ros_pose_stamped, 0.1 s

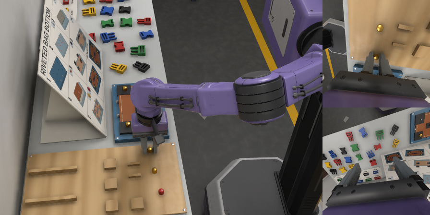R 597 -266 1104, 0 0 -100, 0 100 0, 94. L 502 232 871, 0 0 -100, 100 7 0, 19. Base. Camera 510 1043 1848, -3 -70 -71, -100 4 1
right_pose: {position: {x: 0.5972, y: -0.2657, z: 1.1040}, orientation: {x: 0.000, y: 1.000, z: 0.000, w: 0.000}}
right_gripper: {position: 0.0940}
left_pose: {position: {x: 0.5018, y: 0.2316, z: 0.8708}, orientation: {x: -0.681, y: -0.732, z: 0.000, w: 0.000}}
left_gripper: {position: 0.0190}
base: {forward: 0.0000, left: 0.0000, turn_left: 0.000}

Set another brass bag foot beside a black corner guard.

right_pose: {position: {x: 0.5975, y: -0.2659, z: 1.1037}, orientation: {x: 0.000, y: 1.000, z: 0.000, w: 0.000}}
left_pose: {position: {x: 0.5022, y: 0.2316, z: 0.8704}, orientation: {x: -0.681, y: -0.732, z: 0.000, w: 0.000}}
left_gripper: {position: 0.0000}
